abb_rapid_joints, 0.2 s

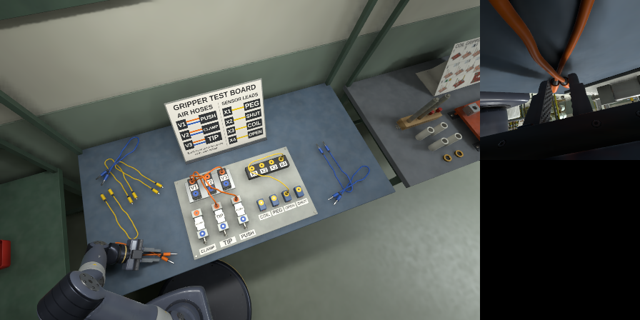R joints -30 42 105 -29 77 -22, 329 34 22, -27 -71 -65, 94 -35 -1, 25. Torso joints 438. Base. Camera 210 -249 1086, 35 -16 -92, -34 -94 3
MoveAbsJ [-30.0,41.7,104.8,-29.1,77.3,-21.6], vmax, fine, tool0;
g_MoveTo 24.5;
Set_torso [437.9];
Set_base [0.0,0.0,0.0];

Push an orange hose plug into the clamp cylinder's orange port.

MoveAbsJ [-31.3,40.2,102.7,-27.8,80.6,-22.6], vmax, fine, tool0;
